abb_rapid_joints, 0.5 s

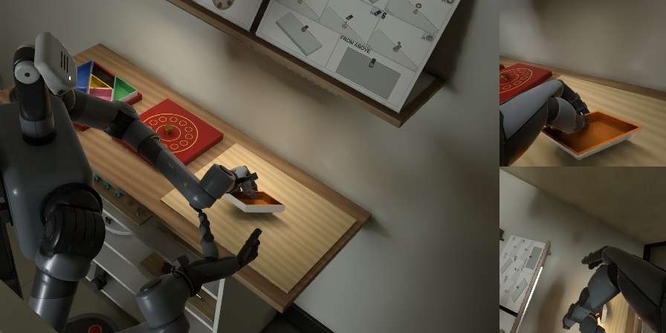R joints -30 18 54 140 -77 62 -113, 355 -318 406, 53 84 13, 82 -48 -31, 96, tips 17 -13 122, 29 106 123, 6 107 125, -18 107 121. L joints 47 23 -69 90 6 -96 151, 625 27 66, 51 -21 -84, -37 -93 1, 0, tips 16 -41 123, 24 -54 124, 6 -54 125, -13 -40 59. Torso joints 660. Base. Camera -78 -1035 1399, 39 61 -69, 89 -44 12
T_ROB_R: MoveAbsJ [-29.6,17.7,53.9,139.9,-76.9,61.9,-113.4], vmax, fine, tool0;
T_ROB_R: g_MoveTo 96.0;
T_ROB_R: Set_thumb [16.8,-12.7,121.9];
T_ROB_R: Set_index [29.1,106.0,123.5];
T_ROB_R: Set_middle [5.6,107.0,124.6];
T_ROB_R: Set_ring [-18.0,106.8,121.1];
T_ROB_L: MoveAbsJ [47.0,23.2,-69.5,89.5,5.6,-95.9,151.3], vmax, fine, tool0;
T_ROB_L: g_MoveTo 0.0;
T_ROB_L: Set_thumb [16.0,-40.6,123.4];
T_ROB_L: Set_index [24.2,-54.4,124.3];
T_ROB_L: Set_middle [5.6,-54.1,124.8];
T_ROB_L: Set_ring [-13.3,-40.5,58.8];
Set_torso [660.2];
Set_base [0.0,0.0,0.0];

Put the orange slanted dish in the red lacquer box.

T_ROB_R: MoveAbsJ [-29.6,17.8,54.0,139.9,-76.9,61.9,-113.2], vmax, fine, tool0;
T_ROB_L: MoveAbsJ [47.9,33.8,-68.9,99.8,8.3,-82.5,138.3], vmax, fine, tool0;
T_ROB_L: Set_thumb [23.0,-79.7,100.4];
T_ROB_L: Set_index [22.2,-34.4,114.3];
T_ROB_L: Set_middle [5.6,-33.1,111.8];
T_ROB_L: Set_ring [-13.4,-43.4,56.1];
